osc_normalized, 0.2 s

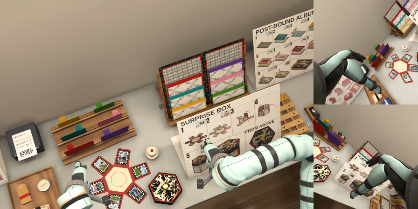R 402 1 393, 0 0 -100, 100 0 0, 81, tips 13 -10 103, 18 89 104, 3 90 105. L 406 385 420, 0 0 -100, -100 0 0, 81, tips 13 10 103, 18 -89 104, 3 -90 105. Base. Camera 42 242 1676, 41 -9 -91, -22 -98 0

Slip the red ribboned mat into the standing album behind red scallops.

[-0.016, -0.002, 0.005, -0.002, -0.003, 0.000, -1.00, 0.000, 0.000, 0.000, 0.000, 0.000, 0.000, 0.000, 0.000, 0.000, -0.020, -0.001, 0.005, 0.000, 0.000, 0.000, -1.00, 0.000, 0.000, 0.000, 0.000, 0.000, 0.000, 0.000, 0.000, 0.000, 0.156, -0.016, 0.094]
